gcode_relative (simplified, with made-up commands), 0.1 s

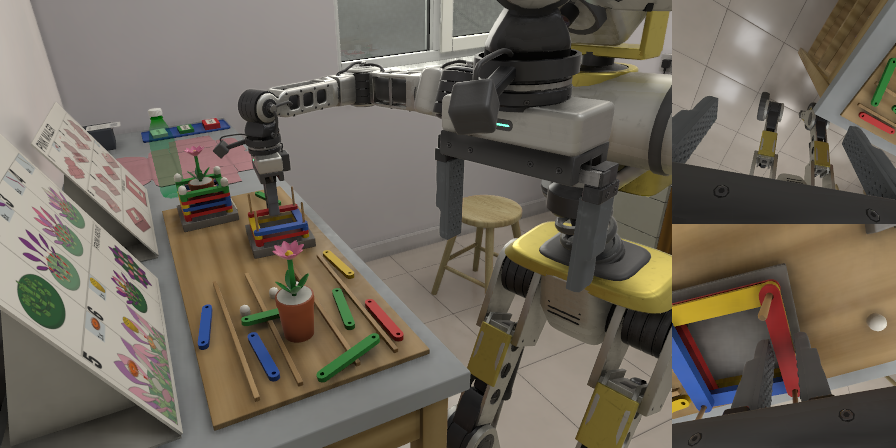R 312 -493 952, 0 0 -100, -37 -93 0, 20. L 447 140 1152, 0 0 -100, 0 -100 0, 110. Base. Camera 770 339 1355, -54 -72 -43, -78 62 -7

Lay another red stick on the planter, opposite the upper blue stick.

T1 G91 G1 X0.0 Y0.0 Z0.0 A0.0 B0.0 C0.0 S29.4
